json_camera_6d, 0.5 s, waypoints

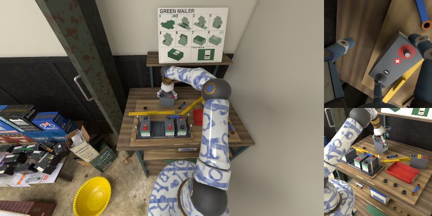R 43 -111 888, 6 37 93, -14 92 -36, 115, tips 0 -58 147, 61 34 146, -60 34 146. Base. Camera 1549, 0 -67 -74
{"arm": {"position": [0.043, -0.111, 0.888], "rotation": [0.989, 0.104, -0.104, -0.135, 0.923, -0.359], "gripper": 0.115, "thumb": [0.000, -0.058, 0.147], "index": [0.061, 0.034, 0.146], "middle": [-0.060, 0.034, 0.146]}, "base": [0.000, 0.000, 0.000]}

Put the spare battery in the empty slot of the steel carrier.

{"arm": {"position": [0.043, -0.116, 0.880], "rotation": [0.989, 0.105, -0.104, -0.137, 0.919, -0.369], "gripper": 0.100, "thumb": [0.000, -0.058, 0.147], "index": [0.008, 0.022, 0.139], "middle": [-0.007, 0.022, 0.138]}, "base": [0.000, 0.000, 0.000]}
